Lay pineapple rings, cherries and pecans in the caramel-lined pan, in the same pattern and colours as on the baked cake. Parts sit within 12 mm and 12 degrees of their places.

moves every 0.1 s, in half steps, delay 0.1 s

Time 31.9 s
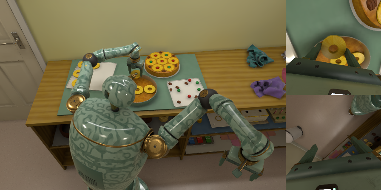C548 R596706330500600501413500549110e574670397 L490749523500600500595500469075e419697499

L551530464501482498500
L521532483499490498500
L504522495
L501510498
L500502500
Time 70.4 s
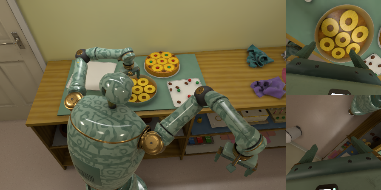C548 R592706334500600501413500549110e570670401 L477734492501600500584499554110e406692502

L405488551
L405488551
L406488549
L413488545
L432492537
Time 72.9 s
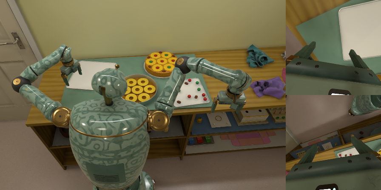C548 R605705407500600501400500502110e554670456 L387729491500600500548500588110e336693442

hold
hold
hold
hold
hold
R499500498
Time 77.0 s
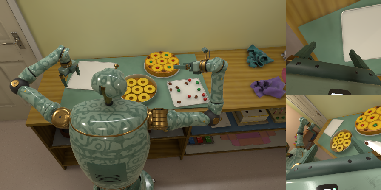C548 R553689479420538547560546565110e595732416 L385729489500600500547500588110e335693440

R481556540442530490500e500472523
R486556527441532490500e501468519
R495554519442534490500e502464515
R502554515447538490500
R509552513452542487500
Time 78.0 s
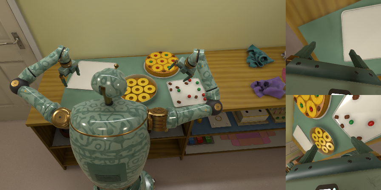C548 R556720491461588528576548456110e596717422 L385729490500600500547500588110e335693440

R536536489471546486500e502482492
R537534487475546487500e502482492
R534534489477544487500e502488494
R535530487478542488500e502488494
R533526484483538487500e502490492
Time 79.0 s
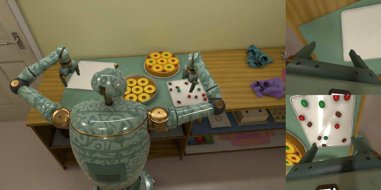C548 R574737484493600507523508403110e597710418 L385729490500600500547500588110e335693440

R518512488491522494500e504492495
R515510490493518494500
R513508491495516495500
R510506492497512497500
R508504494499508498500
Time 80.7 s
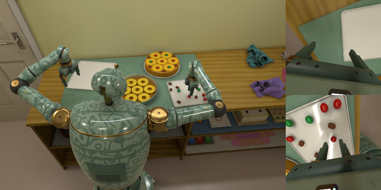C548 R581753483500600499506499400036e598712415 L385729490500600500547500588110e335693440

hold
hold
hold
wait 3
R499512498500500500497
R499522498502500501496
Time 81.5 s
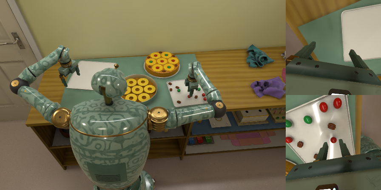C548 R581755483500600500506500400036e598712415 L385729490500600500547500588110e335693440

R499524498
R499518498500500500497
R499510498
hold
R500500500
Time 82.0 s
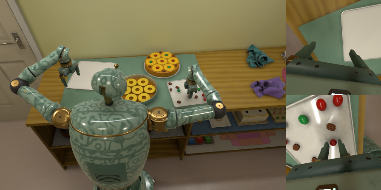C548 R581760483500600500506500400029e598713414 L385729490500600500547500588110e335693440

R500500500500500500497
hold
R501498498500500500497
hold
R500498500500500500497
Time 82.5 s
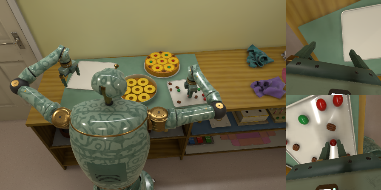C548 R581760483500600500506500400023e598713414 L385729490500600500547500588110e335693440

hold
R498496499
R498478499
R494456500
R468446504
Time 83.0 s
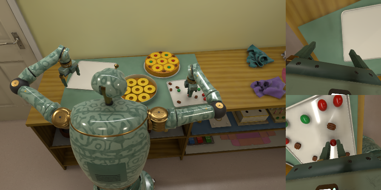C548 R580757483500600500506500400021e598713414 L385729490500600500547500588110e335693440

R437448510
R413466514
R401482514500500500500e485492554
R397494513e479492561
R396498515e473494567
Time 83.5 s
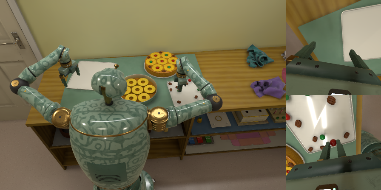C548 R560748486500600500506500400021e595711425 L385729490500600500547500588110e335693440

R396500515e468500570
R396500515502500501500
R396500515
R396500515
R396498515
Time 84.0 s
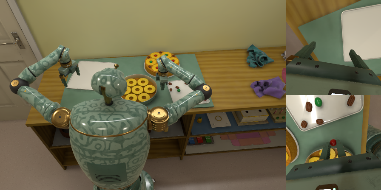C548 R531748491501600500506500400021e586710444 L385729490500600500547500588110e335693440

R396498515
R396500515
R398504516
R402510517
R411516515
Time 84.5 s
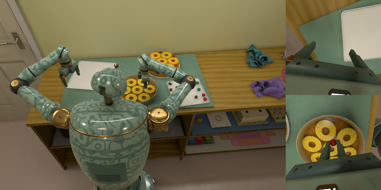C548 R503748495500600499506499400021e567711464 L385729490500600500547500588110e335693440

R442524509
R474528503
R494522500
R498512499
hold
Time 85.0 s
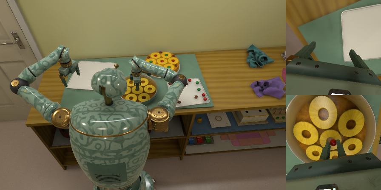C548 R492754497500600499505499400021e556715470 L385729490500600500547500588110e335693440

hold
hold
R500500500
hold
hold
R501498498
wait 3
R501498498
hold
hold
R496508507
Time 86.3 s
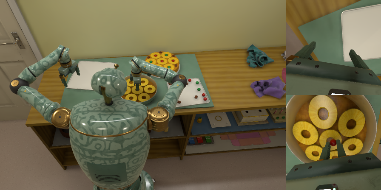C548 R491755497500600500506500400021e556716470 L385729490500600500547500588110e335693440

R494518515
R495522511
R498518506502500501507
R500510500
hold
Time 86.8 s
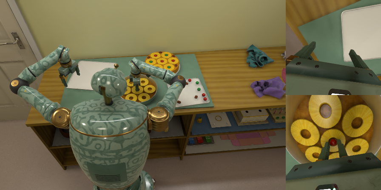C548 R491759500500600500506500400028e555718471 L385729490500600500547500588110e335693440

hold
R500496500
R504478499
R515458498500500500508
R549454497
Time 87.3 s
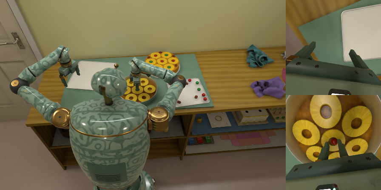C548 R491756500500600500506500400028e555718471 L385729490500600500547500588110e335693440

R582462497
R601478494
R607490494
R609496495
R609498495
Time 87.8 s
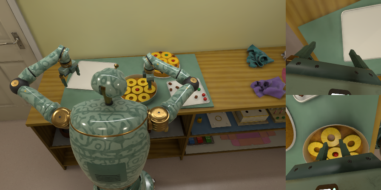C548 R515749499499600501506501400036e571712460 L385729490500600500547500588110e335693440

R609498495
R607498494498500499500
R607498494
R609498497
R607504496
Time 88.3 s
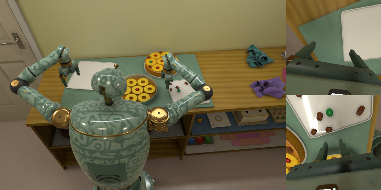C548 R545749497499600500506500400036e587710443 L385729490500600500547500588110e335693440

R597510495
R565518497
R534524499
R513520499
R504510499
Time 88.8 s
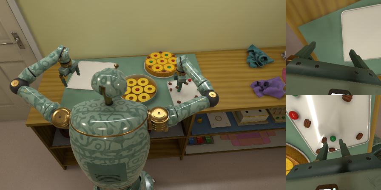C548 R564754497500600500506500400036e593711432 L385729490500600500547500588110e335693440

hold
R501500498
hold
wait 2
R498510499500500500497
R498522499500500500496
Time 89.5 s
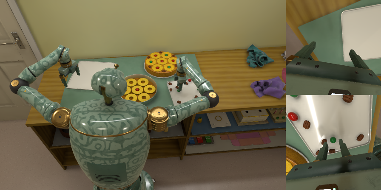C548 R565755497500600500506500400036e593712432 L385729490500600500547500588110e335693440

R500524500
R500520500500500500497
R500512500
hold
hold
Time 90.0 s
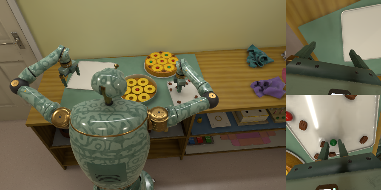C548 R564760497500600500506500400029e593714432 L385729490500600500547500588110e335693440

R499498498500500500497
hold
R501498498500500500497
hold
R500498500500500500497
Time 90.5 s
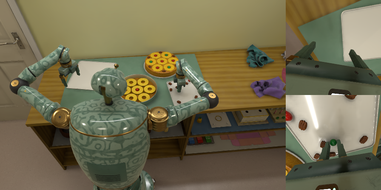C548 R564760497500600500506500400023e593714432 L385729490500600500547500588110e335693440

hold
R500496500
R498476499
R492454500500498500500
R463446500500496500500
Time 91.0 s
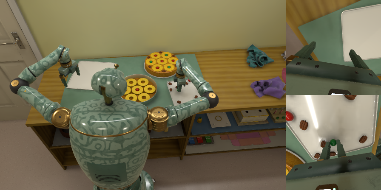C548 R564758497500600500506500400021e593713432 L385729490500600500547500588110e335693440

R430450499500494500500
R407466499500494500500
R396484501500494500500
R392494501500494500500
R390498501500494500500
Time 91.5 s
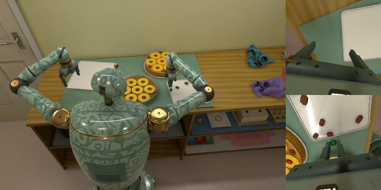C548 R545748497500600500511500401021e587710442 L385729490500600500547500588110e335693440

R390498499500494500500
R390500499502492501500
R392500501501492502500
R392498501499494502500
R390498501500494500500
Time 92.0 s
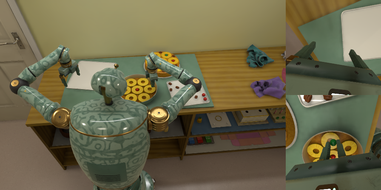C548 R514748498501600500517500401021e572710459 L385729490500600500547500588110e335693440

R390500501502494501500
R392500501501494502500
R392500501501492502500
R396508501499492502500
R404516501500494500500
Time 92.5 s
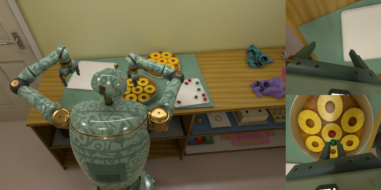C548 R484748498501600500523500403021e549710473 L385729490500600500547500588110e335693440

R435524501502496501500
R469528500
R492522500
R498512501
hold
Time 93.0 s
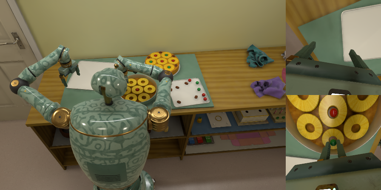C548 R469754498501600500526500403021e536714477 L385729490500600500547500588110e335693440

hold
hold
R501500498
hold
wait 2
R501510498
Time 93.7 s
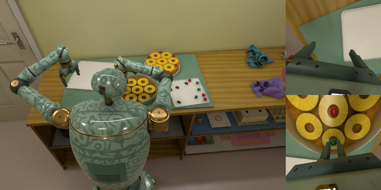C548 R469755499500600500526500403021e535714477 L385729490500600500547500588110e335693440

R499522498499498502500
R499522498
R498516499500500500507
R500510500
hold
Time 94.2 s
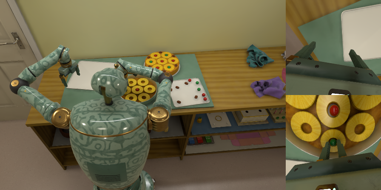C548 R469759498500600500527500404028e536718477 L385729490500600500547500588110e335693440

hold
R501496498
R504478499
R514458502500500500508
R545454508
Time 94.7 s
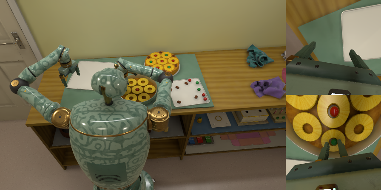C548 R469757499500600500527500404028e536717477 L385729490500600500547500588110e335693440

R579462515
R599478519
R604490520
R606496521
R606498521
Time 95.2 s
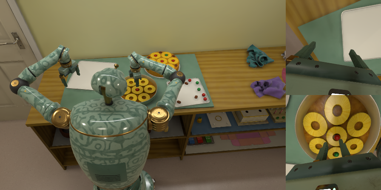C548 R493750503499600500527500404036e553711472 L385729490500600500547500588110e335693440

R606498521
R606498521
R604500520
R604498520498500499500
R606498521
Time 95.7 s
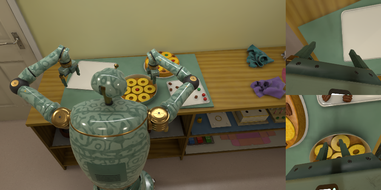C548 R522750509499600500527500404036e571709461 L385729490500600500547500588110e335693440

R606498521
R604498520
R606498523
R606498523
R606498523
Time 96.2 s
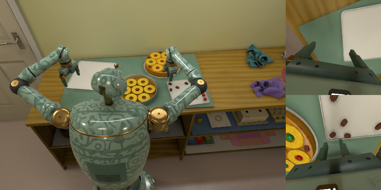C548 R551749515499600500527500404036e580707451 L385729490500600500547500588110e335693440

R606498521
R604500520
R602504522
R594510521
R562518515
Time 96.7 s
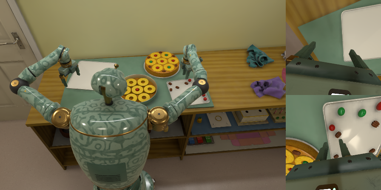C548 R580750521499600500527500404036e582705449 L385729490500600500547500588110e335693440

R531524508
R512518503
R504510501
hold
R500500500
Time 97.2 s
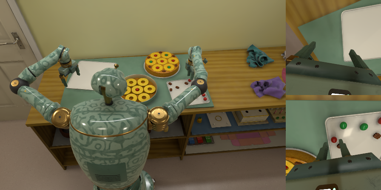C548 R587755522500600500527500404036e580707451 L385729490500600500547500588110e335693440

hold
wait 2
R499510498500500500497
R498522493499500502496
R500526494
R501522498500500500497
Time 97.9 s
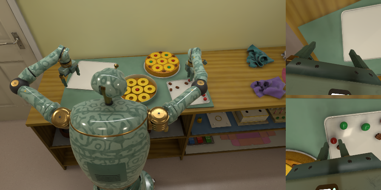C548 R587758522500600500527500404032e581709451 L385729490500600500547500588110e335693440

R498512499
hold
R501498498
R501498498502500501497
R501498498502500501496
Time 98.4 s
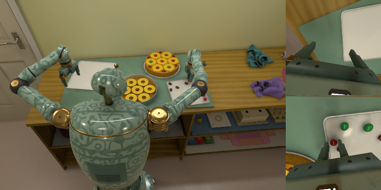C548 R587760522500600500527500404026e581710451 L385729490500600500547500588110e335693440

R501498498500500500500
R501498498500500500497
hold
R500500500500500500497
hold
